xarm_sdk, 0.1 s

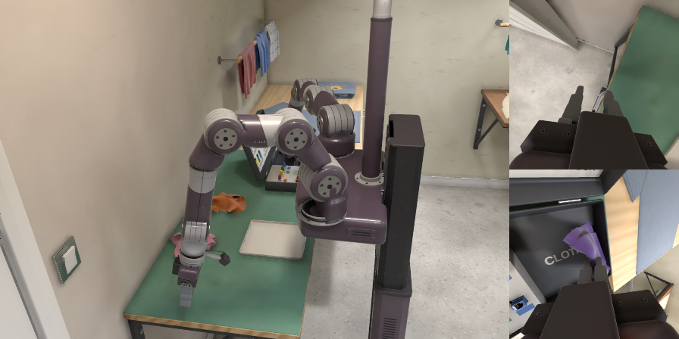R 291 -778 109, 1 -52 -85, 3 -85 52, 8. L 411 352 158, 20 10 -97, 19 -98 -7, 40. Base. Camera -45 1204 1040, 24 -85 -47, -97 -24 -6
right.set_servo_cartesian([291.5, -777.6, 108.8, 148.4, 0.2, 2.0])
right.set_gripper_position(77)
left.set_servo_cartesian([410.9, 352.5, 158.5, -176.2, -12.3, 10.0])
left.set_gripper_position(357)
base.move(0.0, 0.0, 0.0)

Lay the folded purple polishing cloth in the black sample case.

right.set_servo_cartesian([291.6, -755.9, 93.5, 150.0, 0.4, 2.0])
right.set_gripper_position(42)
left.set_servo_cartesian([410.8, 352.1, 158.6, -176.1, -12.3, 10.0])
